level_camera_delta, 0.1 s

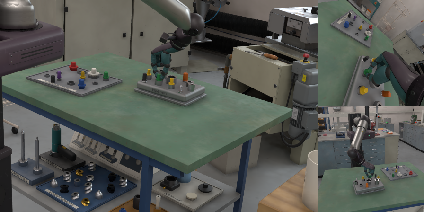R 42 546 1735, -2 100 3, -71 -3 70, 3, tips 15 33 124, 16 58 125, 7 45 63, -10 43 56, -22 42 51. Base. Camera 621, 3 36 93, 100 -7 0

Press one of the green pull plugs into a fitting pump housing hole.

R500517499500500500497t502517494i503483493m500500500r500500500l501499501 B500500500
